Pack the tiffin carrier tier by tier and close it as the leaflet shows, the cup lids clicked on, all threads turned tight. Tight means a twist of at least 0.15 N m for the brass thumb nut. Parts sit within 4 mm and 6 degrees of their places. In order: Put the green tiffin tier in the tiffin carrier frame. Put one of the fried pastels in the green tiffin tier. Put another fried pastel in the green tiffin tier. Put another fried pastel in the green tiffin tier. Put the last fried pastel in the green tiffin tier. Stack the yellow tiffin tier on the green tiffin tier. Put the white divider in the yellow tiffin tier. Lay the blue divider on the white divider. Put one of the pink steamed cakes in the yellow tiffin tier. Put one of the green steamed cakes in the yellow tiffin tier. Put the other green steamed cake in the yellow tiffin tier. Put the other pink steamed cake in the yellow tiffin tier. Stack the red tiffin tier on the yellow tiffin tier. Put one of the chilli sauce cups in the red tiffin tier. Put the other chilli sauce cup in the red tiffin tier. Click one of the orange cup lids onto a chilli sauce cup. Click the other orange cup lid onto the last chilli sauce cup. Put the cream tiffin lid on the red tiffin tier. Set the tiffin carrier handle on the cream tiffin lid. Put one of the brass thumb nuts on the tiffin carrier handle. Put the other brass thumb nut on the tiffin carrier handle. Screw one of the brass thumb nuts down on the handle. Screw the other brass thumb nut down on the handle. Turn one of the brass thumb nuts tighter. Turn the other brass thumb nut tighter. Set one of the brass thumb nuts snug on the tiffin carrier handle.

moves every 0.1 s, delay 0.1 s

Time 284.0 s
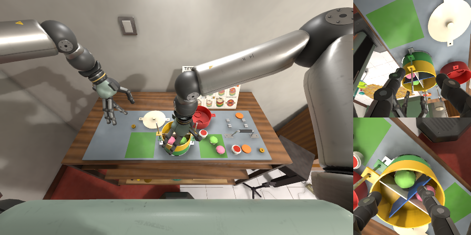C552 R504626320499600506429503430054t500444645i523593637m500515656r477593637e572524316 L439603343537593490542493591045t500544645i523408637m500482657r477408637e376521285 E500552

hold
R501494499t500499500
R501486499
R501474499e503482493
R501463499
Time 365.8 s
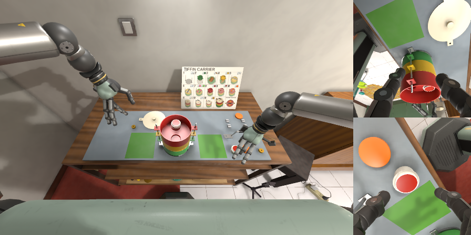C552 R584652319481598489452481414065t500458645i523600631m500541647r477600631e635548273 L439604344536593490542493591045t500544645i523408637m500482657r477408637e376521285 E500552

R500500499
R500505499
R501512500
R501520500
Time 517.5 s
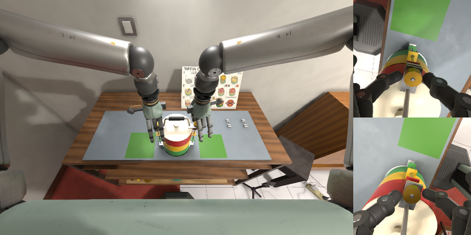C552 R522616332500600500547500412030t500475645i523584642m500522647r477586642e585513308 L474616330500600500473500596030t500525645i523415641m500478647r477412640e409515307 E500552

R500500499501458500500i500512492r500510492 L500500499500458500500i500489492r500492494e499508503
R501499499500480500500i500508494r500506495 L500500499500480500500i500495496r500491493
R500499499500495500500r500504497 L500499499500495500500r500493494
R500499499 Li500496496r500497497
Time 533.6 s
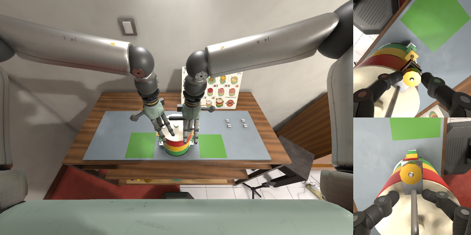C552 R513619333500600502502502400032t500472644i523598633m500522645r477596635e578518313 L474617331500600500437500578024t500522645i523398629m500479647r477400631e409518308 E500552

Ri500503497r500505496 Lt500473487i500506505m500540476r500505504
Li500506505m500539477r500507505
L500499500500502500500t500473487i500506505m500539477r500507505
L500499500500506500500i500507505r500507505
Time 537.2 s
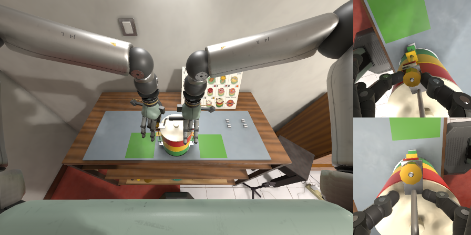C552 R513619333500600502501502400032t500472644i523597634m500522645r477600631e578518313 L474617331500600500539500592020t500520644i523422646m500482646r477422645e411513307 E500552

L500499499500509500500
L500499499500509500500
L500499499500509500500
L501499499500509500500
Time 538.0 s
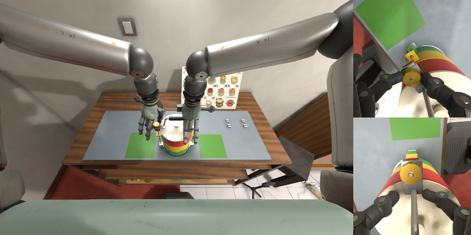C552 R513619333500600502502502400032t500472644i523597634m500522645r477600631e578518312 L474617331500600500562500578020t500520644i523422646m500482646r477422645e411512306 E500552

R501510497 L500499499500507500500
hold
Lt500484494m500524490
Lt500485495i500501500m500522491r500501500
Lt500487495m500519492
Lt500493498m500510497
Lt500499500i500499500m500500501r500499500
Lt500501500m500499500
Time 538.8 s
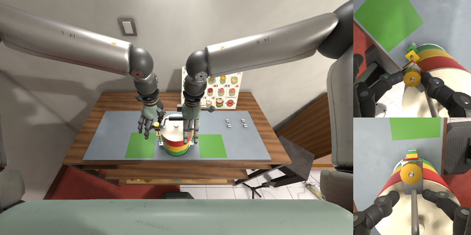C552 R513619333500600502502502400032t500472644i523597634m500522645r477600631e578518313 L474617331500600500568500573021t500521645i523424646m500482647r477423645e411511306 E500552

hold
Lt500501499m500500499
Lm500499499
Lt500504500m500496500
Lt500504500m500496500
Lt500503500i500498499r500498499
Lt500501500i500487493m500498500r500487493
L500500500500498500500i500483490r500483490
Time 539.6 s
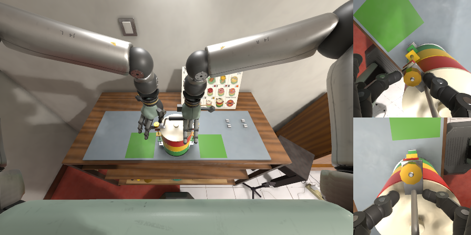C552 R513619333500600502502502400032t500472644i523597634m500522645r477600631e578518313 L474617331500600500568500573031t500526645i523422645m500477647r477422645e411511306 E500552

L500500500500496500500i500483489r500483489
L501500500500489500500i500489492r500488491
L501500499500479500500i500491493r500491493
L501500499500468500500i500494495r500494495e500505502
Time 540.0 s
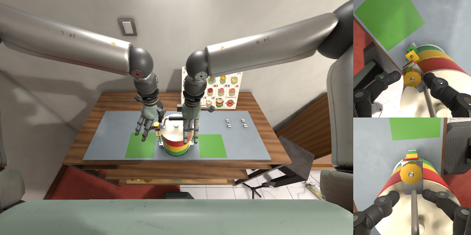C552 R513619333500600502502502400032t500472644i523597634m500522645r477600631e578518313 L474617331500600500562500579033t500526645i523404635m500476647r477404634e411512306 E500552

L500500499500459500500
L500499499500455500500i500498498
L501499499500454500500r500499499e499507503
L501500499500453501500
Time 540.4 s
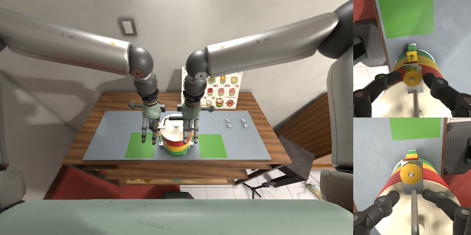C552 R513619333500600502502502400032t500472644i523597634m500522645r477600631e578518313 L474616331501600500510500599033t500526645i523398630m500476647r477398630e410515307 E500552

L501500499500454500500
L500500500501464500500
L500500500500483500500
L500500499
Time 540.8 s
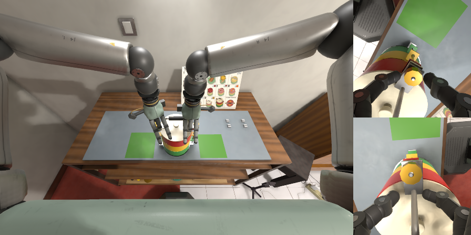C552 R513619333500600502502502400032t500472644i523597634m500522645r477600631e578518313 L474617331500600500448500586033t500526645i523398629m500476647r477398629e409518308 E500552

L500500499500500500500
hold
hold
Lt500497500m500504500
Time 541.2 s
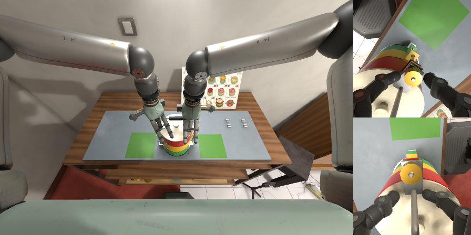C552 R513619333500600502502502400032t500472644i523597634m500522645r477600631e578518313 L474617330500600500445500584033t500526645i523398629m500476647r477398629e409518308 E500552

Lt500496500m500505500
Lt500496500m500505500
Lt500496500m500505500
Lt500501500m500505500
Lt500499500m500501500
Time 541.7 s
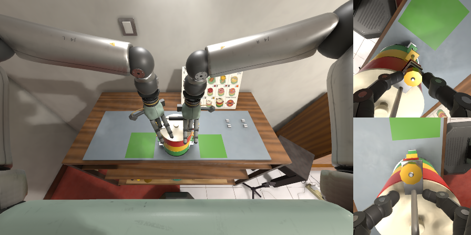C552 R513619333500600502502502400032t500472644i523597634m500522645r477600631e578518313 L474617330500600500445500584024t500523645i523398629m500481647r477398629e409518308 E500552

Lt500489497i500502502m500515494r500502502
Lt500478491i500506505m500529485r500506505
Lt500472486m500539476
Lt500473487i500506505m500538478r500506505
L500499500500502500500t500473487i500506505r500506505
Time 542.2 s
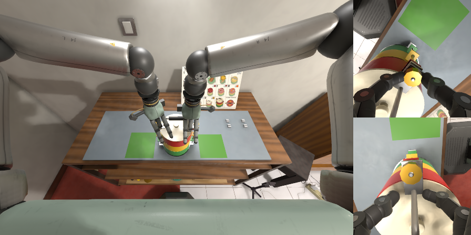C552 R513619333500600502502502400032t500473644i523597634m500522645r477600631e578518313 L474617330500600500445500584020t500521644i523402633m500483646r477402633e409518308 E500552

L500499499500505500500i500507505m500538478r500507505
L501499499500508500500i500507505r500507505
L501499500500509500500i500505504r500507504e503495499
L501499500500509500500i500506503r500507504
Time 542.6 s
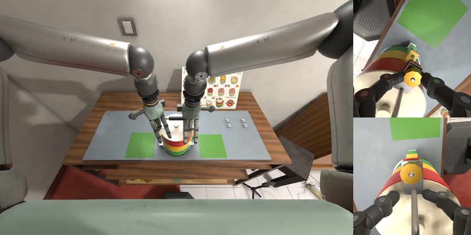C552 R513619333500600502502502400032t500473644i523597634m500522645r477600631e578518313 L474617330500600500451500587019t500520644i523409639m500483646r477409638e409518308 E500552

L501499499500509500500i500503502r500506503
L500499499500508500500i500500499r500506503
L500499500500509500500r500506503
L501499500500509500500
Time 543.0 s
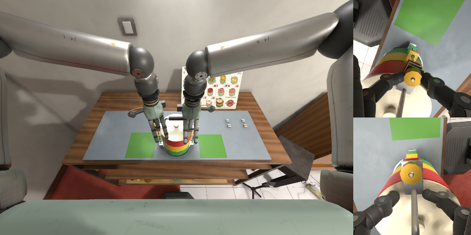C552 R513619333500600502502502400032t500473644i523597634m500522645r477600631e578518312 L474617330500600500463500593019t500520644i523416643m500483646r477417642e409516308 E500552

L501499499501509500500r500504502
L500499499501509500500
L500499500500508500500
L501499500500508500500
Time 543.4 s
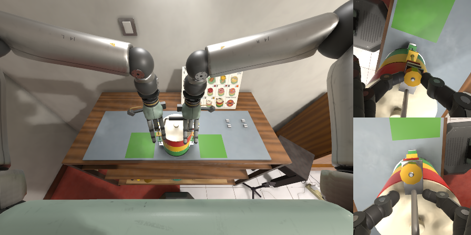C552 R513619333500600502502502400032t500473644i523597634m500522645r477600631e578518313 L474617330500600501477500597019t500520644i523416643m500483646r477422645e409516308 E500552

L501499500500509500500
L501499499500509500500
L501499500500509500500
L501499500500509500500
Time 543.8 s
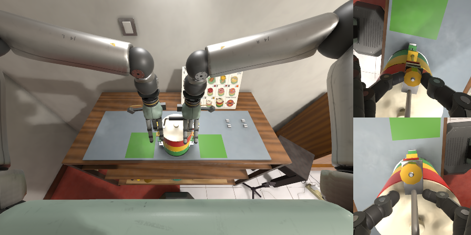C552 R513619333500600502502502400032t500473644i523597634m500522645r477600631e578518313 L474617330500600500489500599019t500520644i523416643m500483646r477422645e410516308 E500552

L501499499500508500500
L501499499500509500500
L501499500500509500500
L501499500501509500500
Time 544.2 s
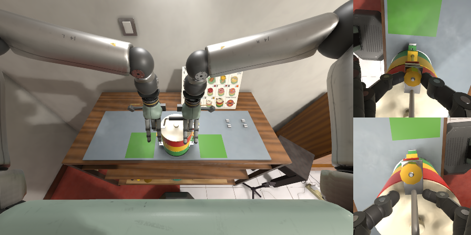C552 R513619333500600502502502400032t500473644i523597634m500522645r477600631e578518313 L474617330500600500502500600019t500520644i523416643m500483646r477422645e410515307 E500552

L501499499501509500500
L500499499500509500500e503496499
L500499500500508500500
L501499500500508500500
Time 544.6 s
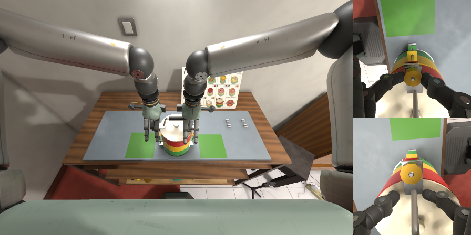C552 R513619333500600502502502400032t500473644i523597634m500522645r477600631e578518313 L474617330500600500516500599019t500520644i523416643m500483646r477422645e410514307 E500552

L501499499500509500500
L501499500500509500500
L501499500500509500500
L501499499500509500500
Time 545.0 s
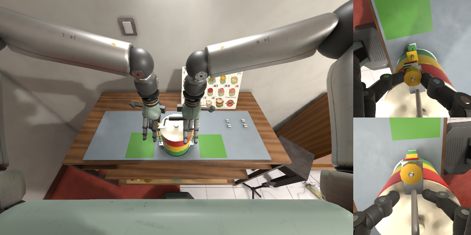C552 R513619333500600502502502400032t500473644i523597634m500522645r477600631e578518313 L474617330500600500528500596019t500520644i523416643m500483646r477422645e411513307 E500552

L501499499500509500500
L501499500500509500500
L501499500501508500500
L501499499501508500500
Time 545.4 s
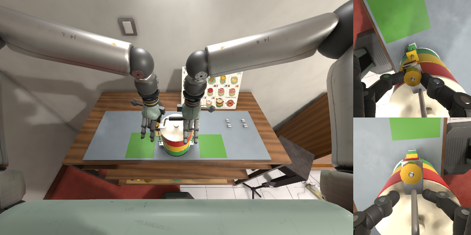C552 R513619333500600502502502400032t500473644i523597634m500522645r477600631e578518313 L474617330500600500541500591019t500520644i523416643m500483646r477422645e411513307 E500552

L501499499500509500500
L501499500500509500500
L501499500500509500500
L501499499500509500500
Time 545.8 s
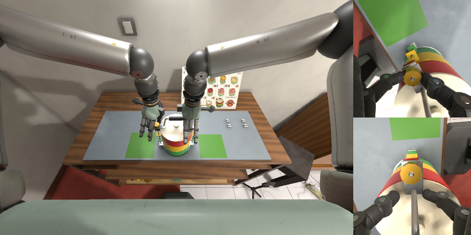C552 R513619333500600502502502400032t500473644i523597634m500522645r477600631e578518313 L474617330500600500553500585019t500520644i523416643m500483646r477422645e411513307 E500552

L501499499500508500500
L501499500500508500500
L501499500500509500500
L501499499500507500500e502497499
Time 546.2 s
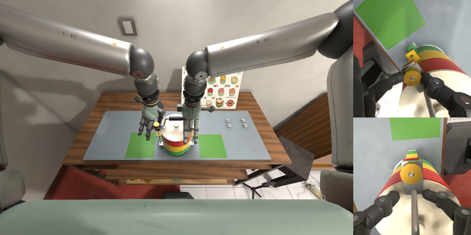C552 R513619333500600502502502400032t500473644i523597634m500522645r477600631e578518313 L474617330500600500563500577019t500520644i523416643m500483646r477422645e412512307 E500552

hold
hold
Lt500480492i500496498m500530485
Lt500493498i500499499m500511496
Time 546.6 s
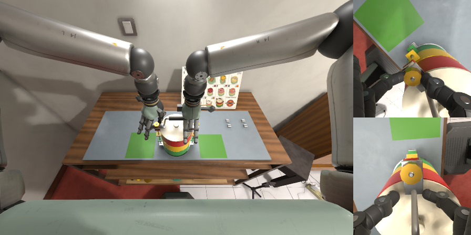C552 R513619333500600502502502400032t500473644i523597634m500522645r477600631e578518313 L474617330500600500568500573019t500520644i523416643m500483646r477422645e412511306 E500552

Lt500501500i500501500m500500501
Li500501501m500499500
Lt500501500
Lt500501500m500500499
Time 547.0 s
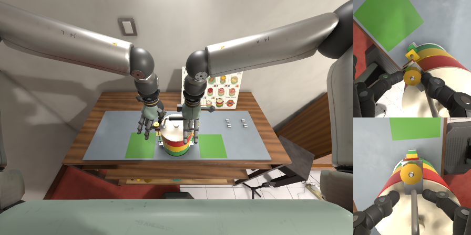C552 R513619333500600502502502400032t500473644i523597634m500522645r477600631e578518313 L474617330500600500568500573024t500522644i523416643m500480647r477422645e412511306 E500552

Lt500503500i500498499m500497499r500496498
Lt500504500i500497498m500496500
Lr500496498
Lt500502500i500493495r500490494
Li500490493r500486492
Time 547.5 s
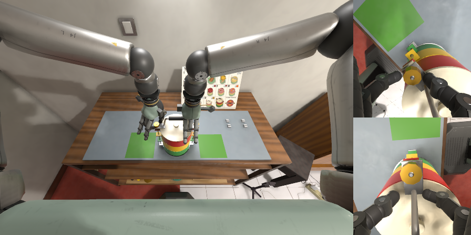C552 R513619333499600502502502400032t500473644i523597634m500522645r477600631e578518313 L474617330500600500568500573031t500525644i523415643m500477646r477418643e412511306 E500552

Li500485489r500485490
Lm500499500r500488491
Li500493494r500495496
Li500496496
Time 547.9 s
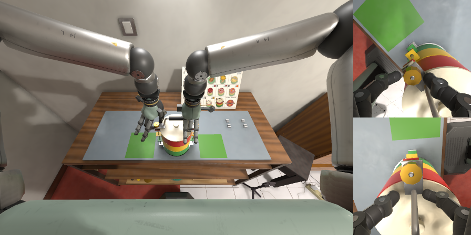C552 R513619333500600502502502400032t500473644i523597634m500522645r477600631e578518313 L474617330500600500568500573032t500526644i523402633m500476646r477404635e412511306 E500552

Li500496497r500496497
Lr500496496
Lr500496497
L500499500500497500500r500496496
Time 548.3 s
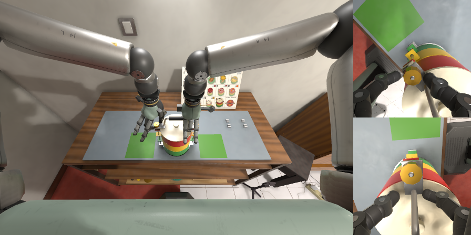C552 R513619333500600502502502400032t500473644i523597634m500522645r477600631e578518313 L474617330500600500568500573032t500526644i523398630m500476647r477401632e412511306 E500552

L500499500500493500500
L500500500500484500500r500498498
L500500500500474500500
L500500500500462500500e498506502
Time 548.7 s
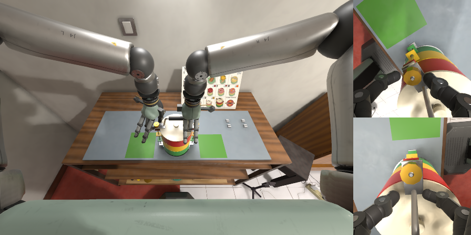C552 R513619333499600502502502400032t500473644i523597634m500522645r477600631e578518313 L474617330500600500554500584032t500526644i523398629m500476647r477397629e412512306 E500552

L500500499500453500500
L501500499501449500500
L501500500501449500500e498508504
L500500500500450500500
